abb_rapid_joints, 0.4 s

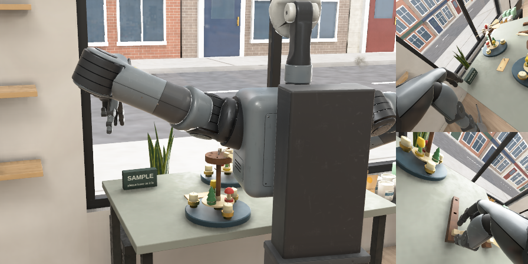R joints 48 79 -81 124 24 -56 94, 531 -239 50, 0 3 -100, 98 -18 -1, 9, tips 17 28 124, 25 65 125, 6 44 75, -13 40 66. L joints 69 130 -68 126 118 -47 -4, 457 439 312, 0 -1 -100, -96 27 0, 96, tips 17 10 123, 29 -103 124, 6 -103 124, -13 -40 66. Torso joints 677. Base. Camera -1096 447 670, 96 -17 -24, -17 -98 1
T_ROB_R: MoveAbsJ [47.6,79.2,-80.8,123.7,23.5,-55.6,94.2], vmax, fine, tool0;
T_ROB_R: g_MoveTo 9.4;
T_ROB_R: Set_thumb [17.1,28.4,123.6];
T_ROB_R: Set_index [25.1,64.6,125.1];
T_ROB_R: Set_middle [5.6,43.9,74.7];
T_ROB_R: Set_ring [-13.1,40.2,66.5];
T_ROB_L: MoveAbsJ [69.2,130.4,-67.9,125.6,117.8,-46.7,-4.2], vmax, fine, tool0;
T_ROB_L: g_MoveTo 96.0;
T_ROB_L: Set_thumb [17.0,10.1,122.7];
T_ROB_L: Set_index [28.8,-103.3,124.4];
T_ROB_L: Set_middle [5.6,-103.1,124.4];
T_ROB_L: Set_ring [-13.1,-40.2,66.3];
Set_torso [676.7];
Set_base [0.0,0.0,0.0];

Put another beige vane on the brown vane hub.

T_ROB_R: MoveAbsJ [46.4,78.0,-81.1,122.2,21.8,-54.9,94.8], vmax, fine, tool0;
T_ROB_R: g_MoveTo 0.0;
T_ROB_R: Set_thumb [17.2,34.7,123.6];
T_ROB_R: Set_index [24.7,54.8,125.2];
T_ROB_R: Set_middle [5.6,44.0,74.0];
T_ROB_R: Set_ring [-13.2,40.2,66.0];
T_ROB_L: Set_thumb [17.0,10.2,123.2];
T_ROB_L: Set_index [29.2,-103.3,124.4];
T_ROB_L: Set_middle [5.6,-103.3,124.4];
T_ROB_L: Set_ring [-13.4,-41.0,65.5];
